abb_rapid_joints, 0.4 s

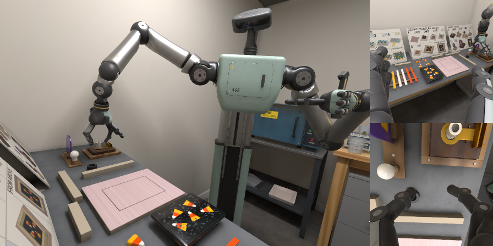R joints -21 123 -28 102 -42 15 -45, 323 -646 101, -10 -14 -98, -89 45 3, 49, tips 0 -34 145, 23 102 129, 0 33 147, -23 103 129. L joints -5 32 28 143 -66 13 154, 425 137 346, 47 -88 -7, -88 -47 -5, 126, tips 0 76 145, 23 -74 147, 0 -74 147, -23 -74 147. Torso joints 822. Base. Camera 1000 -162 338, -98 -14 -17, -16 98 8
T_ROB_R: MoveAbsJ [-21.3,123.0,-27.9,102.2,-42.3,14.7,-44.6], vmax, fine, tool0;
T_ROB_R: g_MoveTo 49.2;
T_ROB_R: Set_thumb [0.0,-33.9,145.1];
T_ROB_R: Set_index [23.0,102.5,129.1];
T_ROB_R: Set_middle [0.0,33.0,146.5];
T_ROB_R: Set_ring [-23.0,102.5,129.1];
T_ROB_L: MoveAbsJ [-5.2,32.3,28.2,142.8,-66.2,12.7,153.6], vmax, fine, tool0;
T_ROB_L: g_MoveTo 126.1;
T_ROB_L: Set_thumb [0.0,75.8,144.9];
T_ROB_L: Set_index [23.0,-74.1,146.5];
T_ROB_L: Set_middle [0.0,-74.1,146.5];
T_ROB_L: Set_ring [-23.0,-74.1,146.5];
Set_torso [821.5];
Set_base [0.0,0.0,0.0];

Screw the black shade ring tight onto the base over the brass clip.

T_ROB_R: MoveAbsJ [-32.8,117.9,-15.2,92.0,-38.0,21.4,-50.3], vmax, fine, tool0;
T_ROB_R: g_MoveTo 51.4;
T_ROB_R: Set_thumb [0.0,-35.4,145.1];
T_ROB_R: Set_index [23.0,102.7,129.0];
T_ROB_R: Set_middle [0.0,33.7,146.6];
T_ROB_R: Set_ring [-23.0,102.6,129.1];
Set_base [0.0,0.1,0.0];
